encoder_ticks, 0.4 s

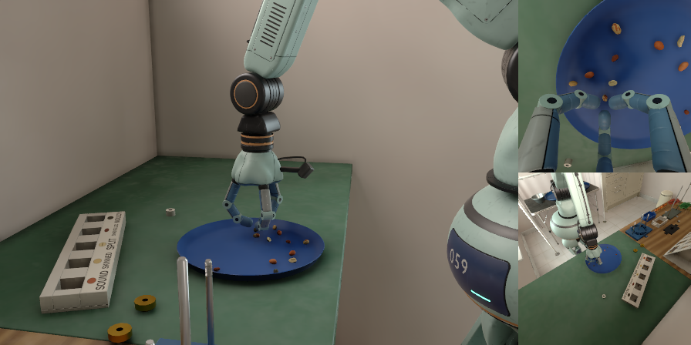R joints 33 35 115 12 23 -80, 354 -241 26, 1 0 -100, 80 60 1, 15, tips 0 -16 133, 13 8 132, -14 8 133. Torso joints 281. Base. Camera 523 631 363, -19 -95 -25, -98 20 0
2418,2451,3361,2180,2309,1141,15,0,-16,133,13,8,132,-14,8,133,281,0,0,2048

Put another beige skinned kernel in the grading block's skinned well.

2417,2459,3358,2176,2305,1145,15,0,-16,133,13,7,132,-14,8,133,281,0,0,2048
